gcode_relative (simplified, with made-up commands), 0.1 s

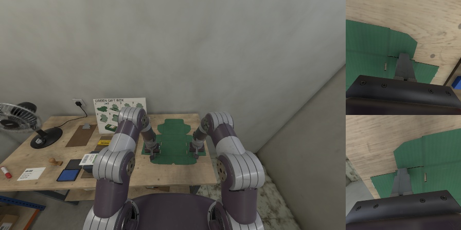R 443 -155 24, -1 -1 -100, 1 100 -1, 0. L 435 144 22, 0 0 -100, 1 100 0, 0. Base. Camera 29 0 814, 72 1 -69, 1 -100 0

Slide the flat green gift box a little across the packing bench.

T1 G91 G1 X-13.0 Y-8.7 Z0.2 A0.0 B0.0 C-0.3 S0.2
T2 G91 G1 X-8.5 Y13.6 Z-0.1 A0.0 B0.0 C-0.2 S0.4
